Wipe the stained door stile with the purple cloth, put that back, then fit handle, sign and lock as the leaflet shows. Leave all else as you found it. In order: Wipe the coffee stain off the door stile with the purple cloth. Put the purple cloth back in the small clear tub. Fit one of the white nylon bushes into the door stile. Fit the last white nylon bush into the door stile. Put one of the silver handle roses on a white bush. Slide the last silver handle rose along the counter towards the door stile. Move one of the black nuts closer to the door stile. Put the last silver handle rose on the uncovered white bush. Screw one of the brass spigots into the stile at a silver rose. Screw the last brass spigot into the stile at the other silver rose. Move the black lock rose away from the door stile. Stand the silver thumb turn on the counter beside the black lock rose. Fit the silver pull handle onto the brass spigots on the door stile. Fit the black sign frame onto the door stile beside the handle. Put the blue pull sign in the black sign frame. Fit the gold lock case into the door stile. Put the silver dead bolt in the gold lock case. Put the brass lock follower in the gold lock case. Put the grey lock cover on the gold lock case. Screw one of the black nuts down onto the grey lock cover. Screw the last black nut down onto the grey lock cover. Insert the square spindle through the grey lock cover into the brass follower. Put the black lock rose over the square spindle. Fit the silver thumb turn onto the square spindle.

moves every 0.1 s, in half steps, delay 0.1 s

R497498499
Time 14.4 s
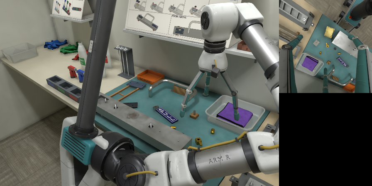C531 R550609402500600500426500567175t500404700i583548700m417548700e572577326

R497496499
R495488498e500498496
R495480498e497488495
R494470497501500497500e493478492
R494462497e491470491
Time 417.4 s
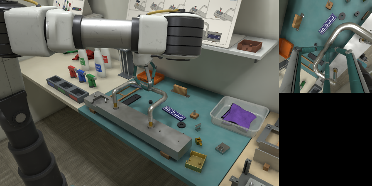C531 R502627470513598516434521428014t500484696i503511696m496511696e518537373

R496518497502500499500t500532487
R495512498
R496504500504500498500
R496500500503500496500
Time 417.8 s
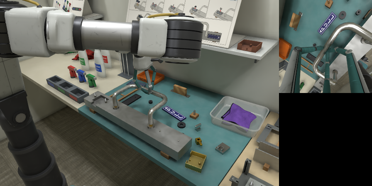C531 R502631470513598517434522428014t500484696i503511696m496511696e518539372

R496500500503500496500
R497500499504500495500
R496500497
R496498497505500497500
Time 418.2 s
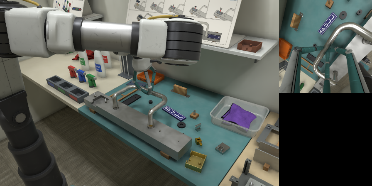C531 R502631470515597519434524429014t500484697i503511696m496511696e518540372

R496498500
R496498500503500496500
R496500500503500496500
R496500500504500495500
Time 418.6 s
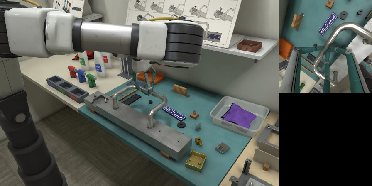C531 R502632470517596521434527429014t500484697i503511696m496511696e517540371

R495502498504500495500
R495502498504500495500t500533486
hold
hold
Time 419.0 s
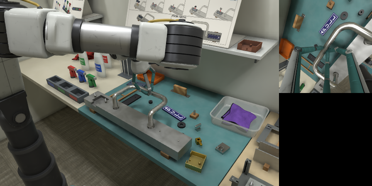C531 R502632470519596523435529430014t500484697i503511696m496511696e517541370

R497502499
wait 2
R497502499501500497500t500529488i472478482m527478483
Rt500510497i493490495m507490495
Rt500488502i517504503m483504503
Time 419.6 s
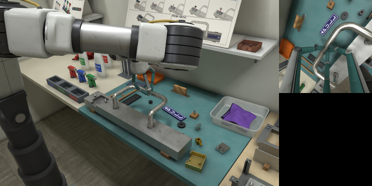C531 R502632470519595523435530430014t500483697i503511696m496511696e517541370

Rt500481503i526509504m474509504
Rt500480502i530510504m471510504
Rt500490501i518505501m484505501
Rt500498500i505500500m495500500
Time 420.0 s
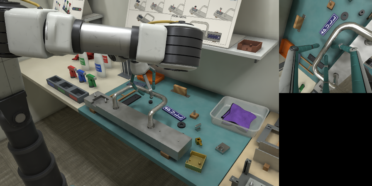C531 R502632470520595524435531430055t500465699i528519700m472519699e517542369

Rt500501500i499498500m501498500
Rt500501500i497499500
Rt500501500
hold
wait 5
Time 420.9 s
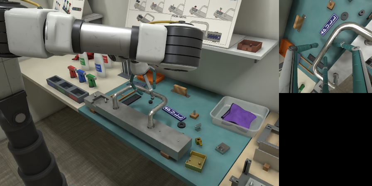C531 R502632470520595524436531430060t500463699i532519700m468518699e517542369

R495490498
R493476495
R483456486498500501500
R470440475496502502500
R459442466495504503500
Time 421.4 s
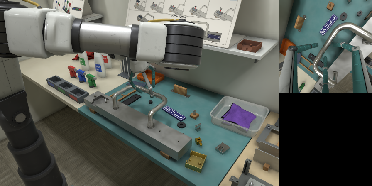C531 R500627468520595523435530430060t500463699i532519700m468518699e517540368

R455460463494504501500
R462482468494504501500
R476494481
R488498491
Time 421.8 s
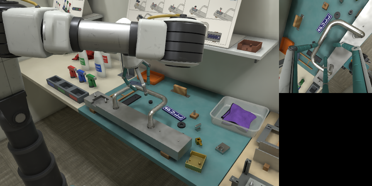C531 R494622462519596520433528431060t500463699i532519700m468518699e517538366

hold
hold
hold
Rt500508500i513507500m487508500
Ri522512501m479513501
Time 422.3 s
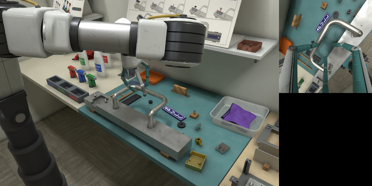C531 R494622462519596520433527431061t500464699i532519700m468518699e517538366

Ri522512500m479513500
Rt500501500i522513498m478512498
Ri522513496m478512496
Ri522513495m478512495
